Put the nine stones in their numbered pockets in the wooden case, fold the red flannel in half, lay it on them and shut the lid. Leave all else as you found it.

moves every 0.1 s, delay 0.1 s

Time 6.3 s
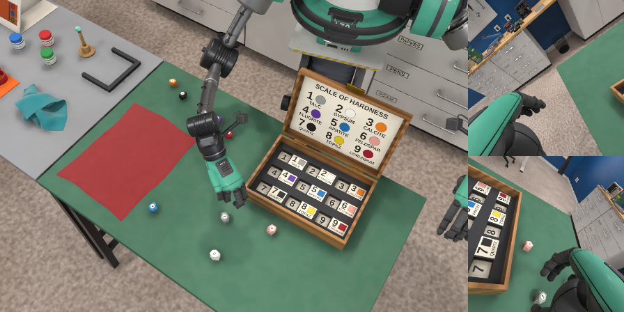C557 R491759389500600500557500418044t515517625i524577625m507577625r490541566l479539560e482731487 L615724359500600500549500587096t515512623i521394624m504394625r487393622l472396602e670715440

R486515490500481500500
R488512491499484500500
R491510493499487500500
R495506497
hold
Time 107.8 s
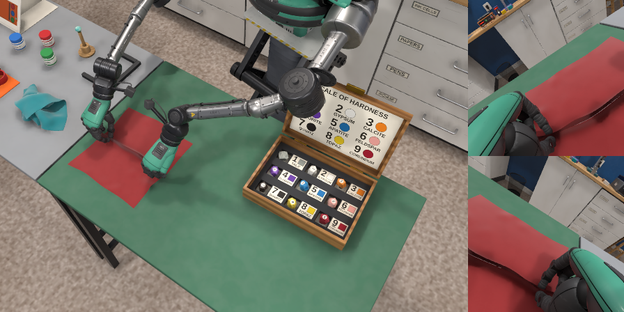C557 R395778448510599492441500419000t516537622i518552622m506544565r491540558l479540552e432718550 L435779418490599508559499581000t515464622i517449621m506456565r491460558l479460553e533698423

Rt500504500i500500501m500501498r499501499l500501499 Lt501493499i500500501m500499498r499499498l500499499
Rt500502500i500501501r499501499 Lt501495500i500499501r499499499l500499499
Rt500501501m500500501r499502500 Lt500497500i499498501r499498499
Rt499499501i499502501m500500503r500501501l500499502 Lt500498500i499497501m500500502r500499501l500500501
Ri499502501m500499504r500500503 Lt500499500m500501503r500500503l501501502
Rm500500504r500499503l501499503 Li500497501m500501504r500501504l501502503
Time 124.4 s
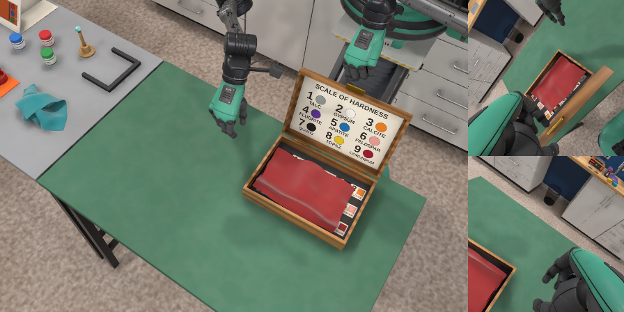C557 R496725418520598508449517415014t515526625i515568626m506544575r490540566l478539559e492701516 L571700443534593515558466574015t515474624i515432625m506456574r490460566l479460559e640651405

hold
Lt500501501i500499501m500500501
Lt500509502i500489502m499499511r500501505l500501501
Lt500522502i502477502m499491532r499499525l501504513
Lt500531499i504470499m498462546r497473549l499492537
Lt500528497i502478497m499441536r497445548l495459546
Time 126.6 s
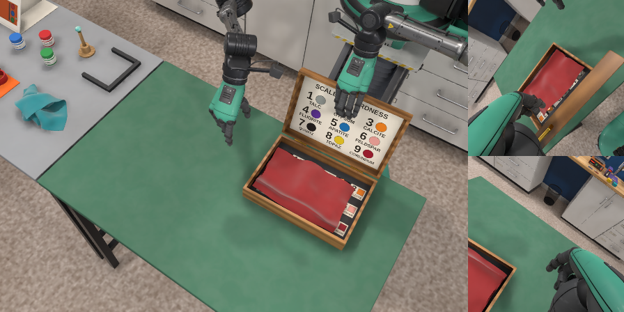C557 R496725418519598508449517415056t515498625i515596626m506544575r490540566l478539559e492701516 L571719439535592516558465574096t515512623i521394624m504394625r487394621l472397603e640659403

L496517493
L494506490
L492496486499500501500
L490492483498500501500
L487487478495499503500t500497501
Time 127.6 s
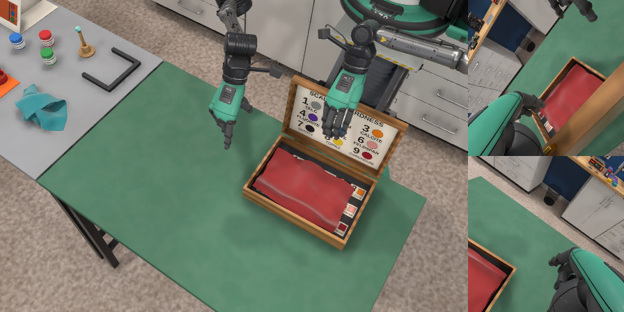C557 R496725418519598508449517415072t515488623i515606624m506544575r490540566l478539559e492701516 L560718422526597502561482577096t515512623i521394624m504394625r487394621l472397603e639659403

L477506462488500507500e494501500
L480522468488500507500e494509499
L483532473490500507500e493515498
L485534475492500505500e492517498
L486531477e491516499
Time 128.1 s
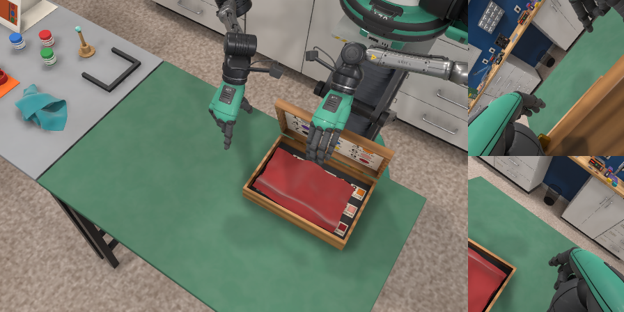C557 R496725418520598508449517415072t515488623i515606624m506544575r490540566l478539559e492701516 L548723403515598484562504579096t515512623i521394624m504393625r487393621l472397603e636662403

L488530480500500500500e489515500
L488526482506500498500
L489524483511500495500t500499500
L489524483513500493500t500501500
L490524484513500492500
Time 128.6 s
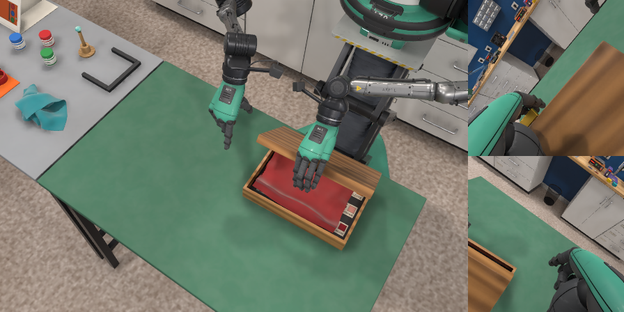C557 R496725418519598508449517415072t515488623i515606624m506544575r490540566l478539559e492701516 L542737393517598488562499579096t515511623i521394624m504393625r487393621l472397603e631669403

L491525486513500492500
L492524488512500493500
L493523490511500494500
L494522491510500494500
L495520493510500494500i500501501
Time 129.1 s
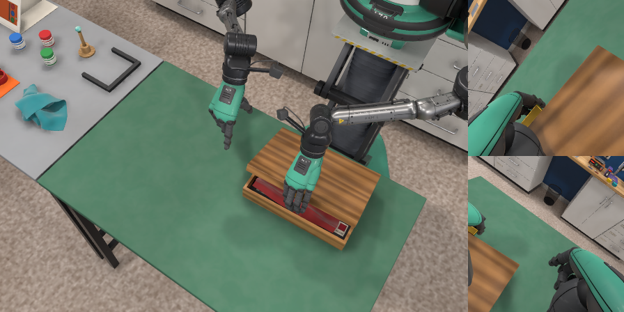C557 R496725418519598508449517415072t515488623i515606624m506544575r490540566l478539559e492701516 L538750387531595510559473576096t515512623i521393624m504393625r487393621l472397603e621677406

L496519494508500495500
L497518495506500497500
L498517497504500498500i500503501
L499515498
L499513498
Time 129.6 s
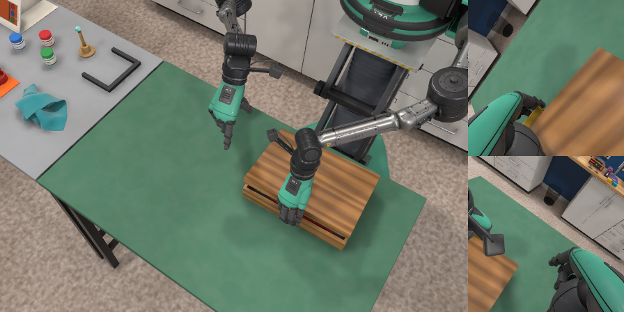C557 R496725418519598508449517415072t515488623i515606624m506544575r490540566l478539559e492701516 L536759384538590522556458571096t515512623i521394624m504393625r487393621l472397603e612685411

L498511497i500501500
L498508495
L496504493496500502500e498498502
L495498492492500504500i500497499
L497487494489500506500i500495498
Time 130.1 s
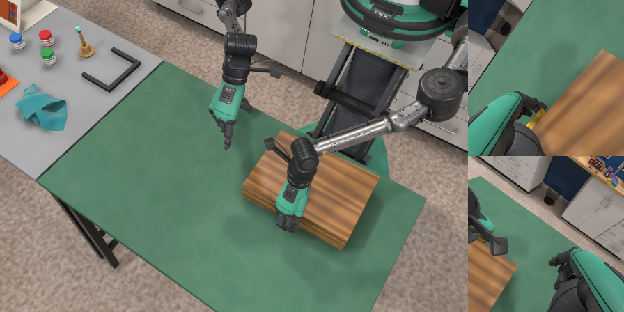C557 R496725418519598508449517415072t515488623i515606624m506544575r490540566l478539559e492701516 L534765382538590521557459572096t515512623i521399626m504393625r487393621l472397603e609688414

L500476499488500508500
L503464505487500509500
L508459512488500508500
L513458521489500507500e530469487
L518462529490500506500
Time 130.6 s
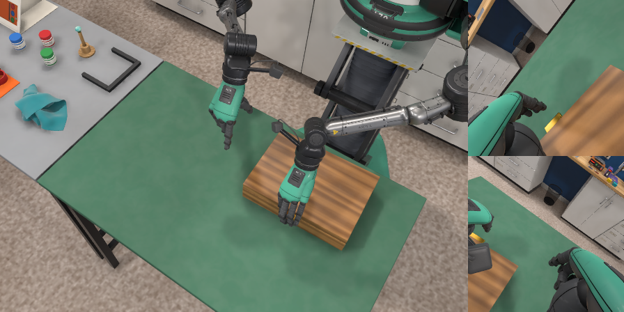C557 R496725418520598508449517415072t515488623i515606624m506544575r490540566l478539559e492701516 L534752381525597502561483578096t515512623i521398625m504393625r487393621l472397603e620678407

L521471534491500505500
L521481533493500503500
L514491522497500501500
hold
hold
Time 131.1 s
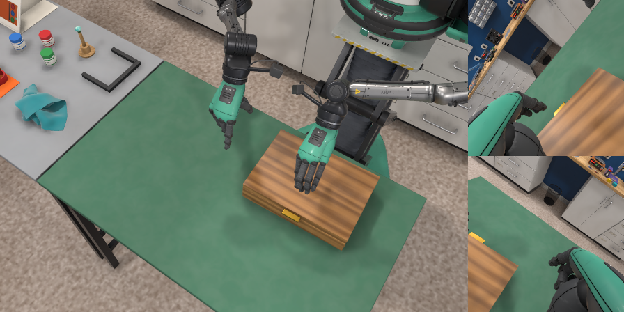C557 R496725418520598508449517415072t515488623i515606624m506544575r490540566l478539559e492701516 L543739395516598488562499579096t515512623i521398626m504393625r487393621l472397603e631668403

L500500500
hold
hold
hold
hold
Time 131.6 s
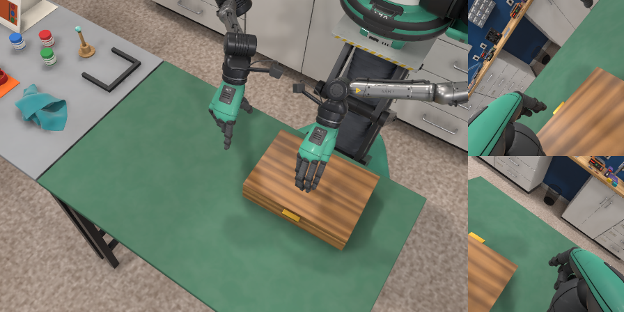C557 R496725418520598508449517415072t515488623i515606624m506544575r490540566l478539559e492701516 L543739396517598489562498579096t515512623i521398626m504393625r487393621l472397603e631668403

hold
hold
L500500500
hold
hold
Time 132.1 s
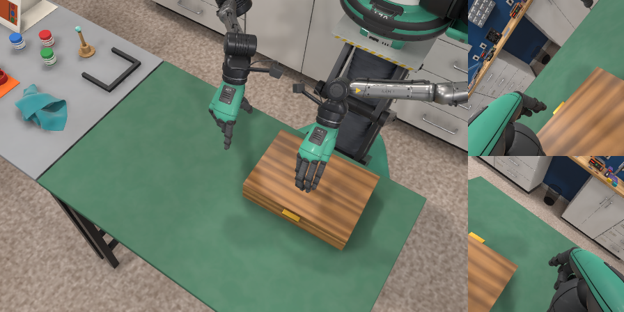C557 R496725418520598508449517415072t515488623i515606624m506544575r490540566l478539559e492701516 L543739395517598489562498579096t515512623i521398626m504393625r487393621l472397603e631668403

hold
hold
hold
hold
hold
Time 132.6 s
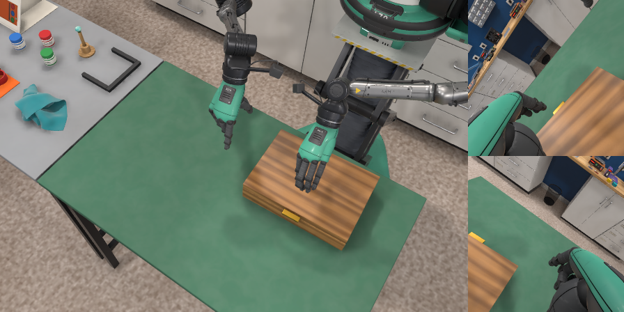C557 R496725418519598508449517415072t515488623i515606624m506544575r490540566l478539559e492701516 L543739395517598489562498579096t515512623i521398626m504393625r487393621l472397603e631668403

done
